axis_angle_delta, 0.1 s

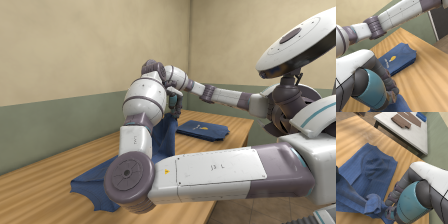R 786 -242 235, -3 -9 -100, 31 95 -10, 1, tips 20 42 154, 29 63 155, 6 64 154. L 579 -182 234, -4 -12 -99, 33 94 -12, 0, tips 19 -52 152, 30 -62 154, 6 -72 153. Base. Camera 394 612 454, 27 -93 -24, -96 -27 0

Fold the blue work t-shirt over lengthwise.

right position: 0.1 0.3 0.3; rotation: -0.94 0.34 -0.01 0.4; gripper: 0.0; thumb: 0.2 2.1 -0.7; index: -0.1 -1.3 -0.5; middle: 0.0 -0.5 -0.3
left position: 0.1 0.4 0.3; rotation: -0.77 0.28 0.58 0.4; thumb: 0.4 -1.4 -0.5; index: -0.1 1.0 -0.4; middle: 0.0 0.2 -0.1
base: 0.0 0.0 0.0
